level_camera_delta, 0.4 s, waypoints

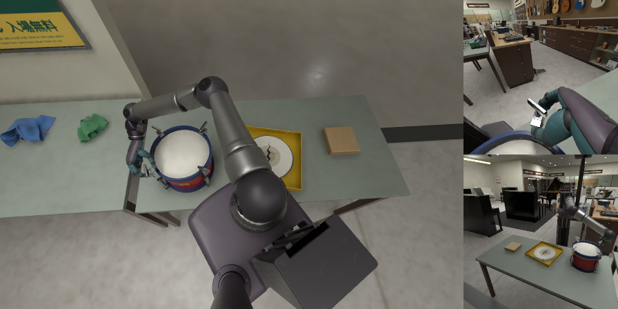R -339 783 314, 47 79 -40, -66 2 -75, 30, tips 14 23 124, 23 69 125, 7 69 125, -10 43 56, -22 42 51. Base. Head -33 64. Camera 1023, 0 90 44, 100 0 0

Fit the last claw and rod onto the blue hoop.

R504515505500500500486t502518496i499492498m499492497r500499500l500500500 B500500500
